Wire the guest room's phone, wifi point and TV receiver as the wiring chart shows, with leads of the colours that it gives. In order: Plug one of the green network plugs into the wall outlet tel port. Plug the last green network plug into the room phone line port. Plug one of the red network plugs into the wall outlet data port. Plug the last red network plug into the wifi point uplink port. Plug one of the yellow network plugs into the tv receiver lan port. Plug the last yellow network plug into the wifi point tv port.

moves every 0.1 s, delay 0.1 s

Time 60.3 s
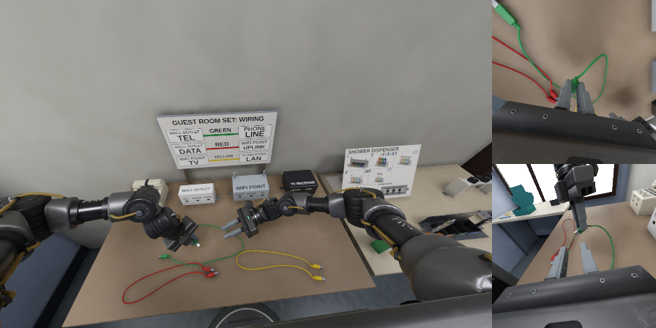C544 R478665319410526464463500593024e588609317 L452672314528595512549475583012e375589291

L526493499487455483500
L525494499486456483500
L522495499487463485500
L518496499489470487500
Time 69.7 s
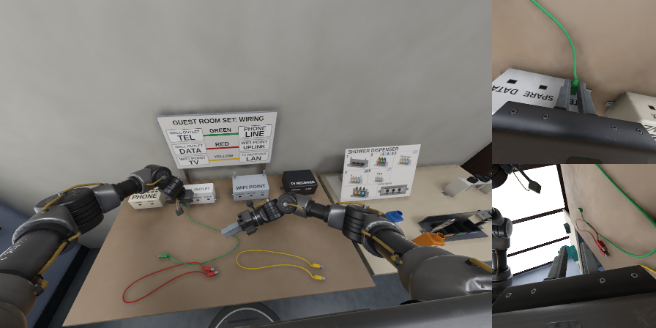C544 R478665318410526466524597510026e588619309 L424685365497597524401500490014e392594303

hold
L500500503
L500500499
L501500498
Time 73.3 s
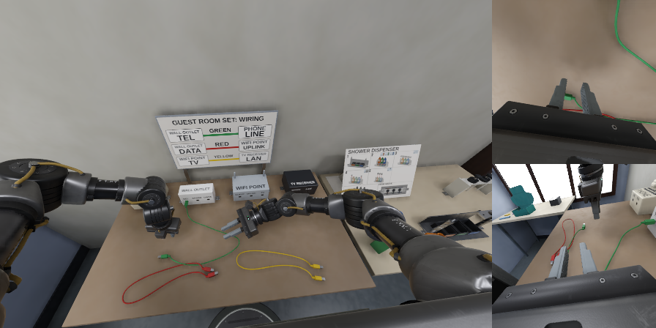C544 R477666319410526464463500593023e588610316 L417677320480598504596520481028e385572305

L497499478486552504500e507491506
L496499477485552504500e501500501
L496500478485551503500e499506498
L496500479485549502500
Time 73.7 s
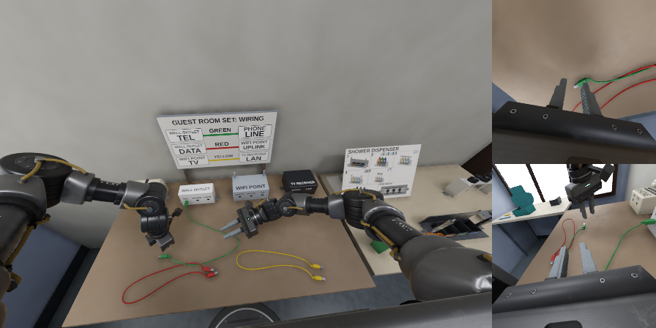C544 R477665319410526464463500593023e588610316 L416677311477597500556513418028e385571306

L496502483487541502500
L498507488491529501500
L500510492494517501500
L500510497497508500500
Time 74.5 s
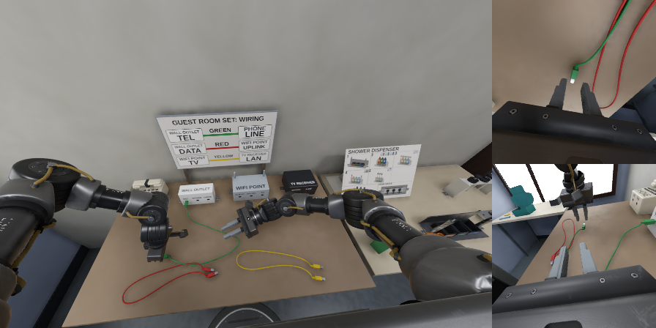C544 R477666319410526464463500593023e588610316 L415682305475597497512500401028e387574306

hold
L501510500e500511497
L501519501e499522493
L500521500e501521494
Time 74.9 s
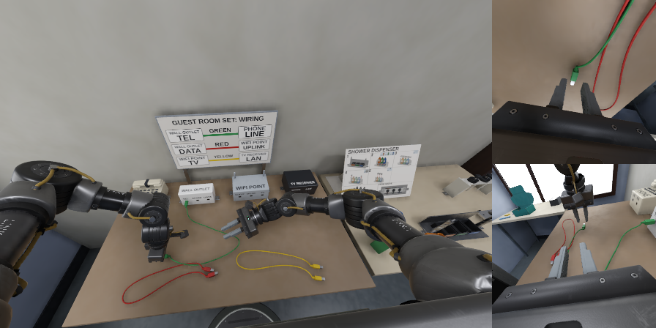C544 R477666319410526464463500593023e588610316 L415686305475597497512500401028e387579305

L500516500e502515496
L501513500
L501509500
L500505500
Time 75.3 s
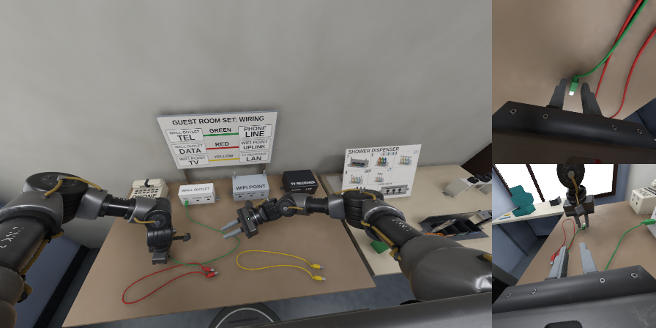C544 R477665319410526464463500593023e588610316 L415692305475597497512500401028e388583304

hold
hold
L500500500500500500472
hold
hold
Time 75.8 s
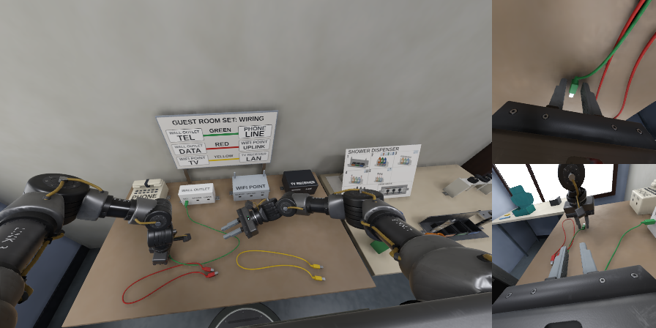C544 R477665319410526464463500593023e588610316 L415692305475597497512500401028e388584304

hold
hold
hold
hold
hold
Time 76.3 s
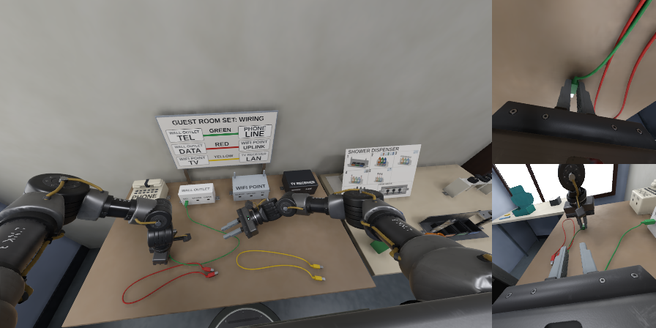C544 R477665319410526464463500593023e588610316 L415692305475597497512500401012e388584304

L500490500
L501479500501497500500
L506469501504488498500
L513467501507477495500
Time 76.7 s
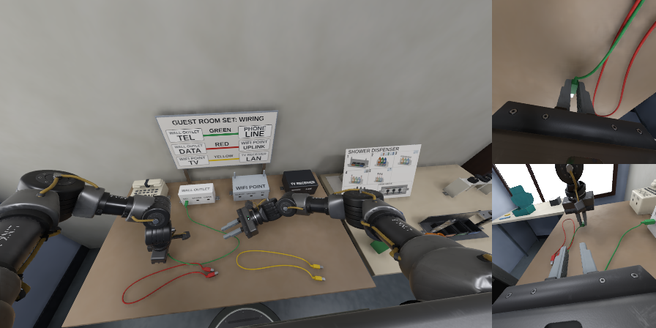C544 R477666319410526464463500593023e588610316 L416685305476597498519502402012e386579304

L519476503509464493500
L523488504510455491500
L526495503509452489500e491503493
L526495504509451488500
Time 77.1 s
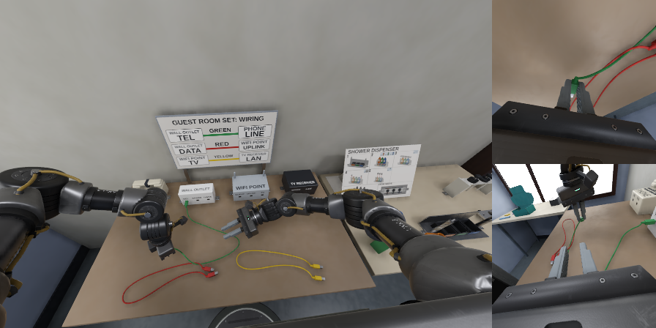C544 R477665319410526464463500593023e588610316 L425678307488599500570509429012e382577302

L527495505507450488500
L525495504504450488500
L526495503502450486500
L526495504501450486500
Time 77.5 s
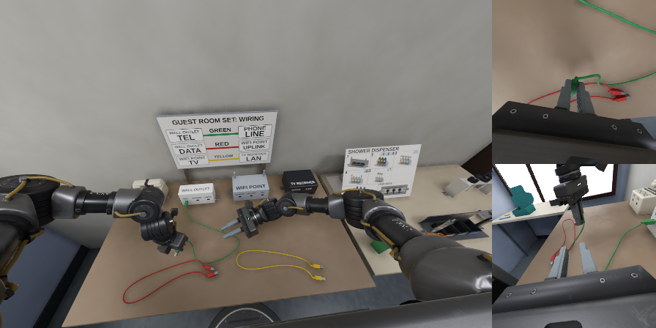C544 R477665319410526464463500593023e588610316 L436675309504600505600496494012e378580298

L526495504499451486500e493509491
L526494504497452485500e494507492
L525494504495452485500
L525494504493452484500
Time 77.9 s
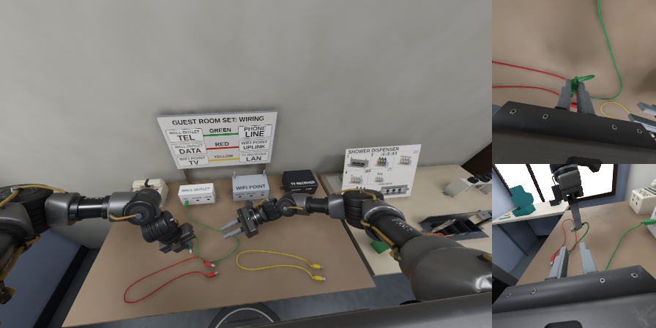C544 R477665319410526464463500593023e588610316 L447673311520598510577478560012e376584295

L525494504491453483500
L526494504489453483500
L525494504487454483500
L525494504486456483500e498512491
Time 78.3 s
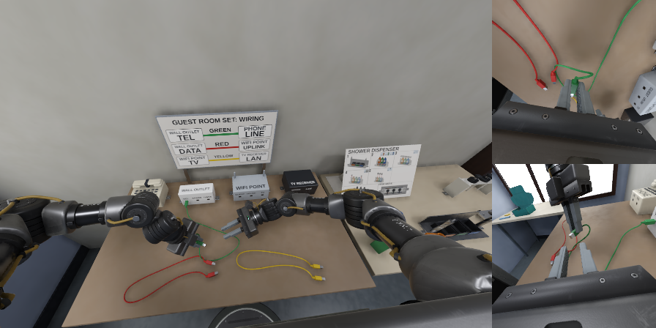C544 R477665319410526464463500593023e588610316 L457671312534593514517479596012e375590291

L521495503488463485500e498510492
L517496502489471487500
L511497501492480491500
L507498501495487494500
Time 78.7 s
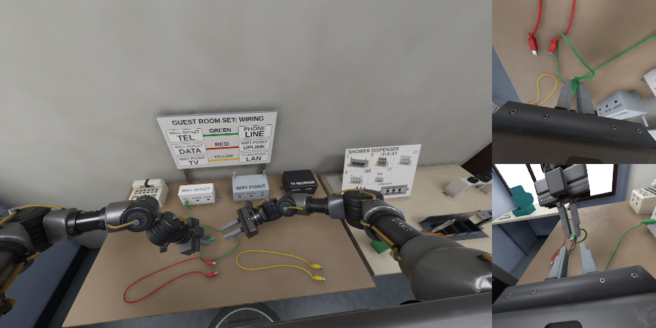C544 R477666319410526464463500593023e588610316 L464669314544588517471496596012e374594288

L505499501497492496500
L503499500498495497500
L501499500
hold
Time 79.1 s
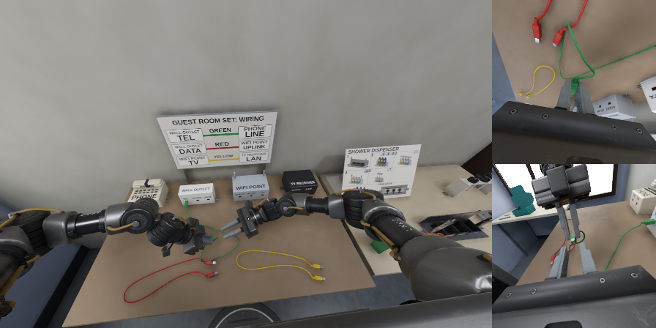C544 R477666319410526464463500593023e588610316 L466669314547587519463500593012e374595286

L500500500
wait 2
R494502497
R487503494
R484503493501500500500 L500500500
R486502494
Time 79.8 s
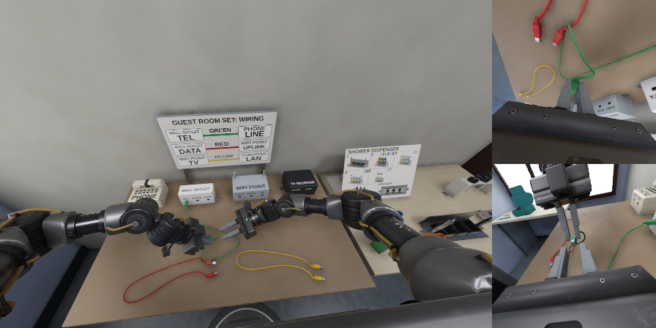C544 R474666317410526464463500593023e585612316 L466669314546587519463500593012e374595286

R489502495
R492502496
R496501498
hold
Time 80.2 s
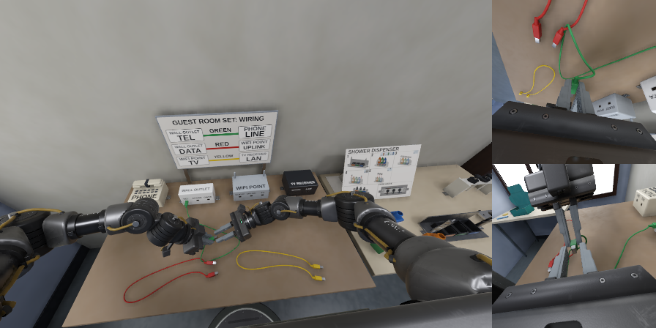C544 R470667315410526465463500593023e582613316 L466669314547587519463500593012e374595287

hold
R500500499500501500477
hold
hold
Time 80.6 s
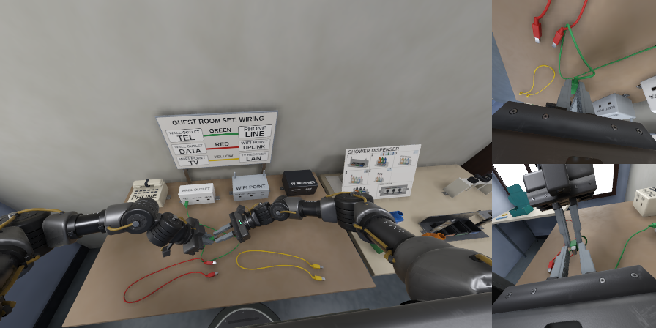C544 R470667315410526466464500593008e583613315 L466669314547587518464500593012e374595287

hold
R500500500
hold
L500500500500499500519
hold
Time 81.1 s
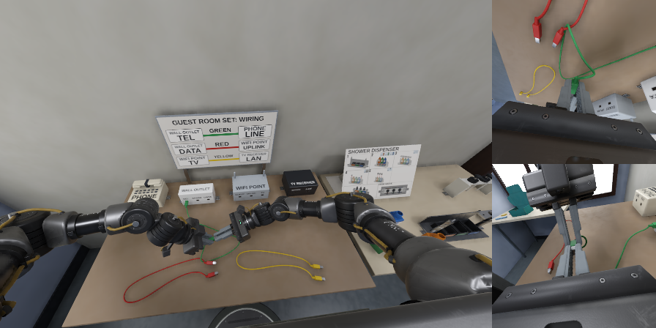C544 R470667315410526465464500593007e583613315 L466669314546587519463500593017e374595286

hold
hold
R500500500491502497500
R500500500476506491500
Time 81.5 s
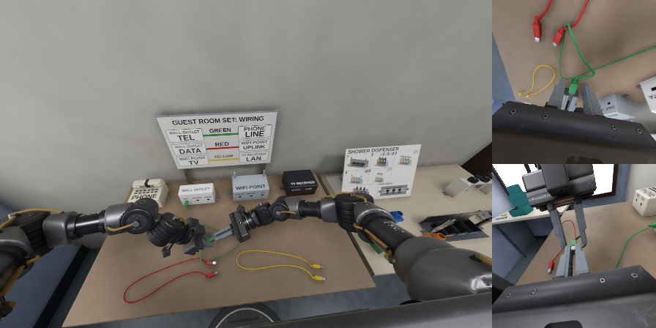C544 R470667315410526465465504594007e583613315 L466669314546587519463500593031e374595286

R500500500462511486500 L500501500
R500500500453514482500
R500500500450515481500 L501501500
R500500500448515480500
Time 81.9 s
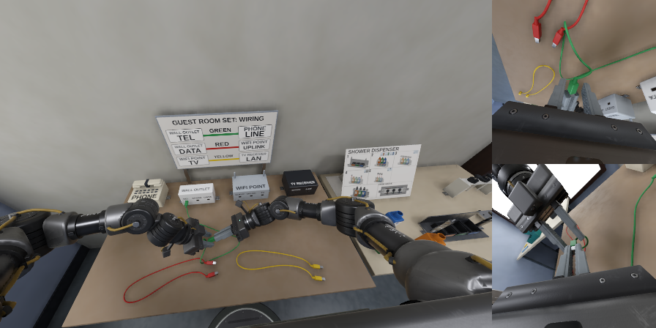C544 R470667315410526465489564576007e583617312 L466669314546587519463500593031e374595286

R500500500450514481500 L501501500
R500499500454513483500
R500499500464511487500
R500500499477507491500
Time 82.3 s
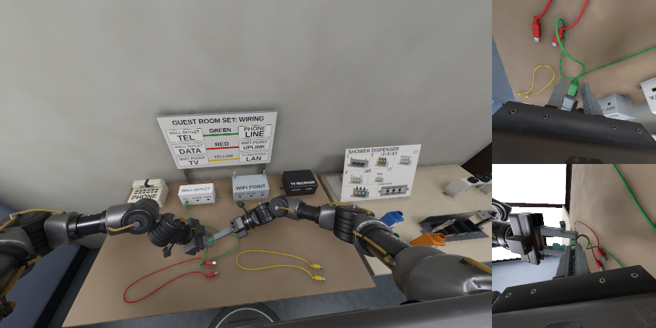C544 R470667315410526465520596521007e582621308 L466670314546587519463500593031e374595286

R500500499488503495500
R500500500495501498500
hold
hold
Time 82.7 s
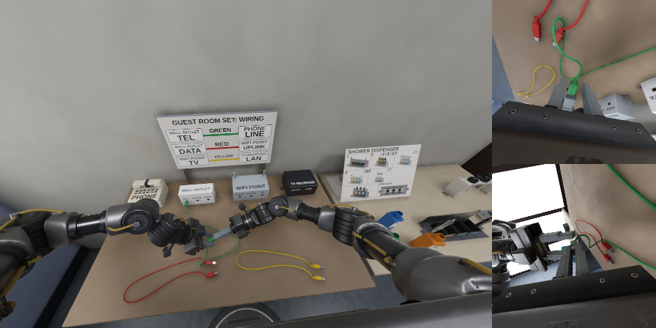C544 R470667315410526465525596510007e581622307 L466670314546587519463500593031e374595286

L500500500500500500469
hold
hold
hold
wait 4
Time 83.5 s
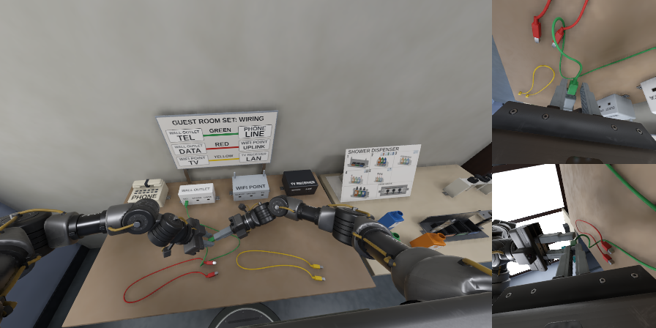C544 R470667315410526465524596510007e581622308 L466670314547587519463500593015e374595286

hold
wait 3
R500500499500500500519
hold
hold
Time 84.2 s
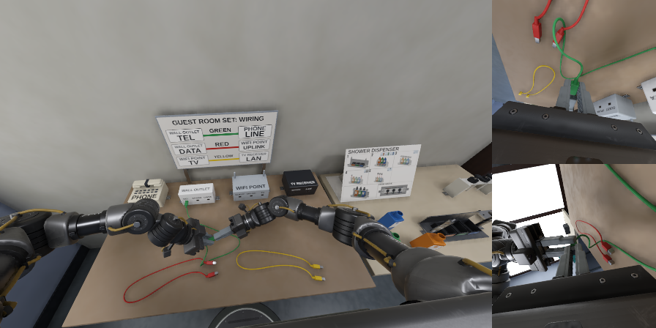C544 R470667315410526465524596510019e581622307 L466670314546587519463500593014e374595286

hold
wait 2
R505498502
R513496505
R519495507 L495501501499499501500
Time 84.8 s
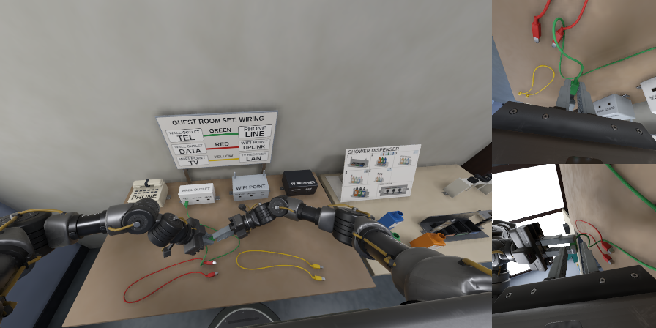C544 R471667316410526465525596510026e584621308 L466670314546587519463500593014e374595286

R519494507 L487502504497495502500
R514495505 L473504508496490502500
R506498503 L458505511494486503500
L447507514493482504500
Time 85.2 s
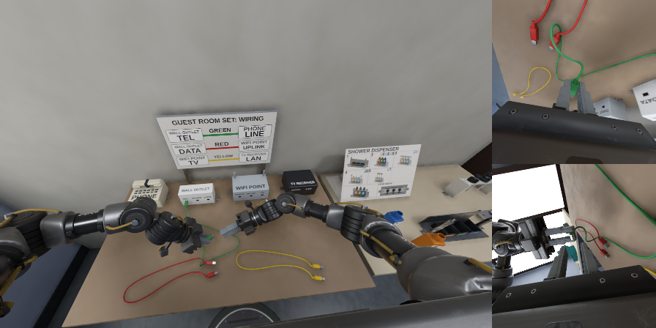C544 R477665318410526465524596510026e587620308 L458671316542588519454503589014e369593283

L440507517493478504500e480484485
L438509517493477505500
L438508518493477505500
L439507518494477505500
